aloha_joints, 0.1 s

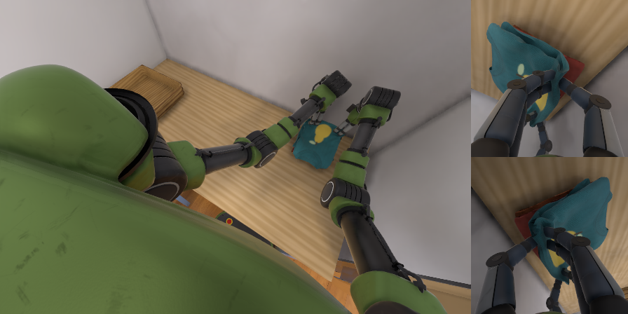R joints -8 42 74 -5 -85 -160, 721 -124 122, -13 13 -98, -97 18 16, 4, tips 0 -23 144, 12 -2 145, -12 -1 145. L joints -20 45 68 -17 -86 -138, 710 -5 122, -10 -15 -98, 92 37 -15, 2, tips 0 20 143, 12 1 145, -12 0 145. Torso joints 548. Base. Camera 89 34 734, 38 25 -89, 55 -84 0
[-0.356, 0.794, 1.183, -0.295, -1.503, -2.409, 0.02, 0.000, 0.020, 0.143, 0.012, 0.001, 0.145, -0.012, 0.000, 0.145, -0.136, 0.735, 1.294, -0.089, -1.482, -2.798, 0.03, 0.000, -0.023, 0.144, 0.012, -0.002, 0.145, -0.012, -0.001, 0.145, 0.548, 0.000, 0.000, 0.000]

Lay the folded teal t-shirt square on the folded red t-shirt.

[-0.343, 0.831, 1.071, -0.276, -1.452, -2.401, 0.00, 0.000, 0.001, 0.136, 0.012, 0.014, 0.137, -0.012, 0.013, 0.138, -0.136, 0.764, 1.199, -0.093, -1.435, -2.794, 0.00, 0.000, -0.003, 0.137, 0.012, -0.017, 0.137, -0.012, -0.016, 0.137, 0.548, 0.000, 0.000, 0.000]
